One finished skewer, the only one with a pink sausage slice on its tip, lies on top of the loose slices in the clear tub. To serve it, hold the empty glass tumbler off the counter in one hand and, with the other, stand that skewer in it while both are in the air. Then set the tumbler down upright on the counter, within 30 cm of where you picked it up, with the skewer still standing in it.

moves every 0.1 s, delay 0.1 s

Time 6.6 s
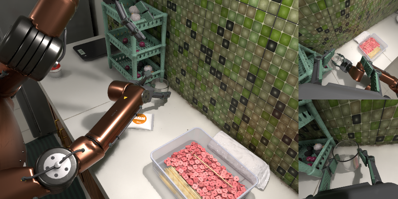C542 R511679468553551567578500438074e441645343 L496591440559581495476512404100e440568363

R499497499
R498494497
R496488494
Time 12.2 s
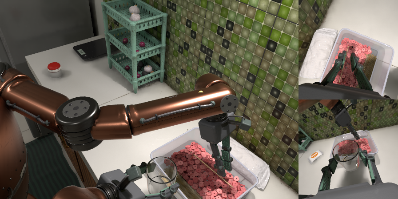C542 R508652343562551559569500428074e430646230 L559672366525593472425500434018e460615357

L506520494
L504517496
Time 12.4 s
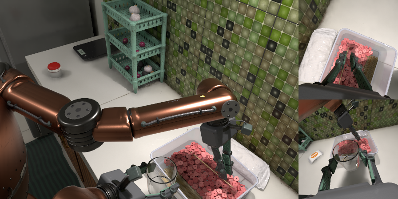C542 R508652343562551559569500428074e430646230 L560675365524593472425500434016e461617357

L502514498
L500510499
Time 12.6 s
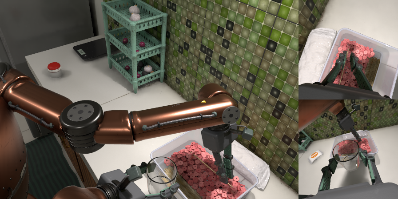C542 R508652343562551559569500428074e430646230 L561679364524593472425500434016e461619358

L500506499
L499503500
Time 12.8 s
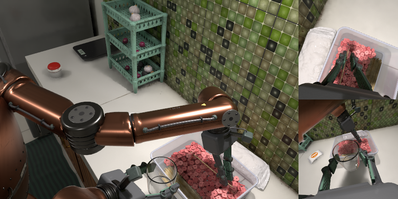C542 R508652343562551559569500428074e430646230 L561681364525593472425500434016e461620358

L500502500500501500484
hold
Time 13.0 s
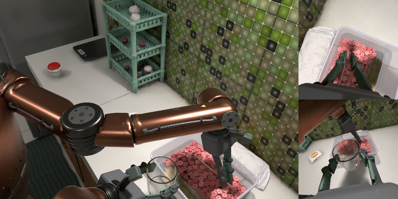C542 R508652343562551559569500428074e430646230 L561682363525593472425500434016e461621358

L500502500
hold
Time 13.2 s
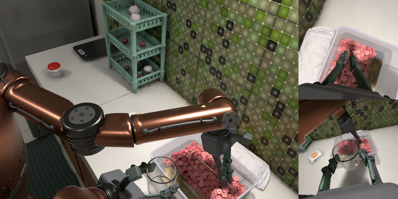C542 R508652343562551559569500428074e430646230 L561682363524593472425500434008e461621358

hold
hold
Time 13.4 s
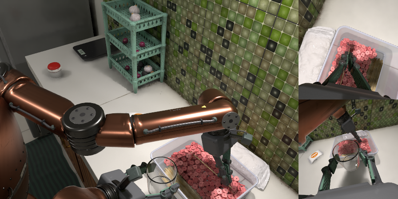C542 R508652343562551559569500428074e430646230 L561683363524593472425500434002e461621358

hold
hold
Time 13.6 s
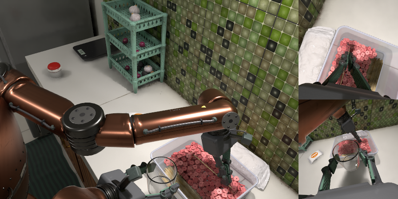C542 R508652343562551559569500428074e430646230 L561683363524593472425500434002e461621358

hold
hold
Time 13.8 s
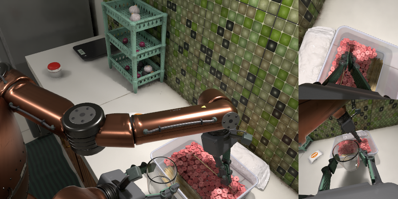C542 R508652343562551559569500428074e430646230 L561683363524593472425500434002e461621358

hold
hold
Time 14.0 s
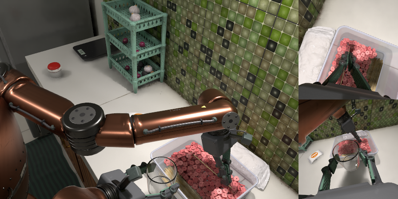C542 R508652343562551559569500428074e430646230 L561683363524593472425500434002e461621358

hold
hold
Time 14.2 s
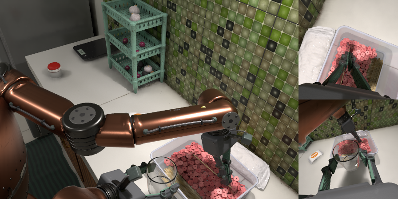C542 R508652343562551559569500428074e430646230 L561683363524593472425500434002e461621358

hold
hold
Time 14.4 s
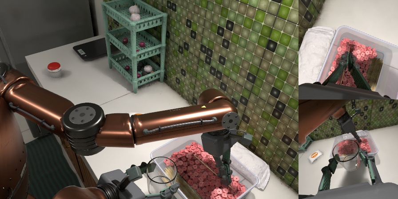C542 R508652343562551559569500428074e430646230 L561683363524593472425500434002e461621358

hold
hold
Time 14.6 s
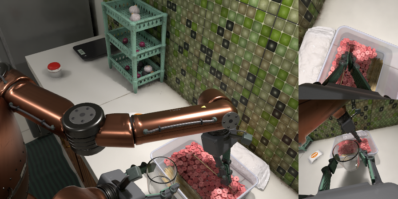C542 R508652343562551559569500428074e430646230 L561683363524593472425500434002e461621358

hold
hold
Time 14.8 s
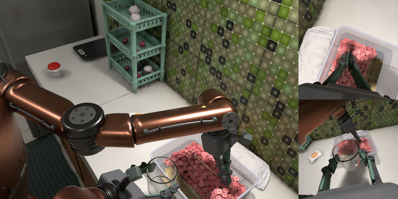C542 R508652343562551559569500428074e430646230 L561683363524593472425500434002e461621358

hold
hold
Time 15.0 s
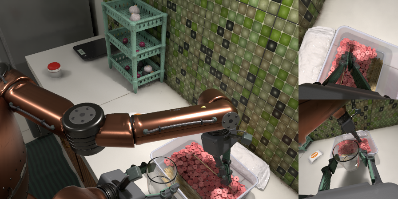C542 R508652343562551559569500428074e430646230 L561683363524593472425500434002e461621358

hold
hold
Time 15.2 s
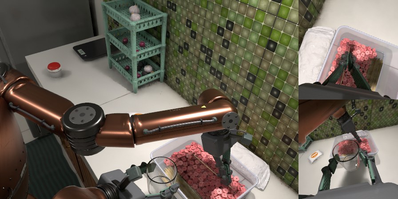C542 R508652343562551559569500428074e430646230 L561683363524593472425500434002e461621358

hold
hold
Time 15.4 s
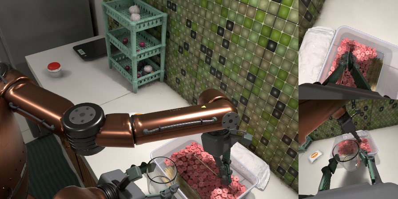C542 R508652343562551559569500428074e430646230 L561683363524593472425500434002e461621358

hold
hold
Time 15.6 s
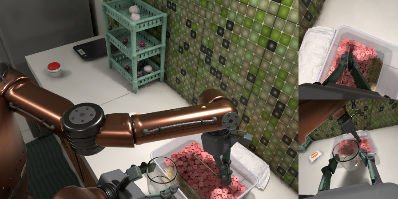C542 R508652343562551559569500428074e430646230 L561683363524593472425500434002e461621358

hold
hold
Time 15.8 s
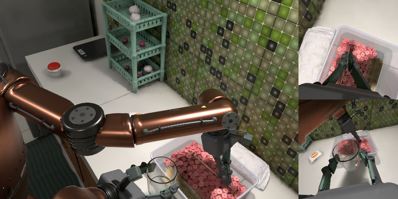C542 R508652343562551559569500428074e430646230 L561683363524593472425500434002e461621358

hold
hold
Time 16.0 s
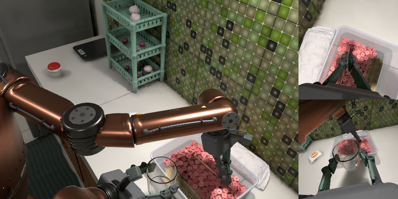C542 R508652343562551559569500428074e430646230 L561683363524593472425500434002e461621358

L500496500
L499491500
